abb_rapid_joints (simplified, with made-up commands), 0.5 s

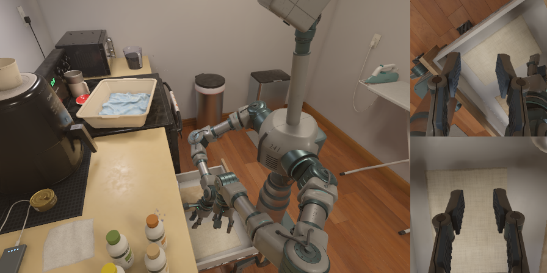R joints 73 14 -99 102 -145 83 -86, 462 32 153, 42 1 -91, 5 -100 1, 33. L joints 118 49 -107 134 -88 88 -43, 380 200 369, 5 15 -99, 81 -59 -5, 40. Torso joints 221. Base. Camera 568 614 1170, -21 -75 -62, -97 26 1
T_ROB_R: MoveAbsJ [72.8,13.6,-99.0,102.5,-144.5,83.3,-86.3], v10, fine, tool0;
T_ROB_R: g_MoveTo 33.2;
T_ROB_L: MoveAbsJ [118.1,48.6,-107.4,133.6,-87.8,87.8,-43.1], v10, fine, tool0;
T_ROB_L: g_MoveTo 40.4;
Set_torso [220.6];
Set_base [0.0,0.0,0.0];

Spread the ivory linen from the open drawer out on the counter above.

T_ROB_R: MoveAbsJ [70.2,8.3,-100.4,94.4,-146.3,80.3,-86.4], v100, fine, tool0;
T_ROB_L: MoveAbsJ [101.2,49.0,-97.6,134.6,-97.3,94.9,-33.7], v150, fine, tool0;
T_ROB_L: g_MoveTo 34.4;
Set_base [-0.1,0.0,0.0];
